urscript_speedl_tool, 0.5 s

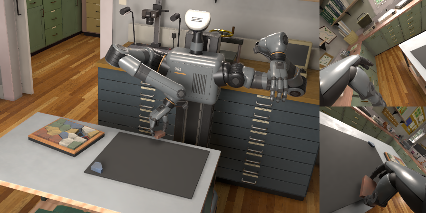R 47 922 1681, -1 100 -1, -87 -1 -48, 32, tips 16 10 124, 26 74 125, 6 44 68, -13 41 59. L 508 607 1493, 0 100 0, 1 0 100, 96, tips 17 13 122, 29 -106 123, 6 -107 125, -18 -107 121. Base. Camera 990, 3 42 91, 100 -6 0

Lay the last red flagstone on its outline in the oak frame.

speedl(in_tool([-0.074, 0.162, -0.006, 0.00, -0.01, 0.68]), a=5) # right
rq_move(209) # right
set_thumb([0.000, 0.000, 0.000]) # right
set_index([0.000, 0.000, 0.000]) # right
set_middle([0.000, 0.000, -0.005]) # right
set_ring([0.000, 0.002, -0.003]) # right
speedl(in_tool([0.000, 0.000, 0.000, 0.00, 0.00, 0.00]), a=5) # left
rq_move(0) # left
set_thumb([0.000, 0.000, 0.000]) # left
set_index([0.000, 0.000, 0.000]) # left
set_middle([0.000, 0.000, 0.000]) # left
set_ring([0.000, 0.000, 0.000]) # left
set_base([0.000, 0.000, 0.000])
